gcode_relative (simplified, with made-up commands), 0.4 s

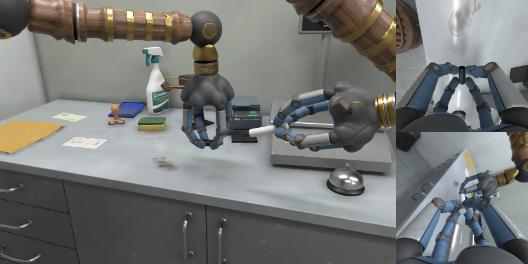R 742 -191 178, 8 94 -33, 95 3 31, 11, tips 0 -14 178, 16 0 179, 0 16 178, -15 0 178. L 809 18 88, 4 0 -100, 54 84 2, 26, tips 0 23 178, 23 0 178, 0 -22 178, -23 1 178. Camera 82 -337 430, 82 44 -36, 46 -89 -3

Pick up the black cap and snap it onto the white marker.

T1 G91 G1 X3.3 Y19.0 Z0.2 A3.3 B-4.0 C1.8 S0.0
T2 G91 G1 X-8.9 Y21.8 Z26.8 A-2.4 B-1.4 C32.7 S10.7
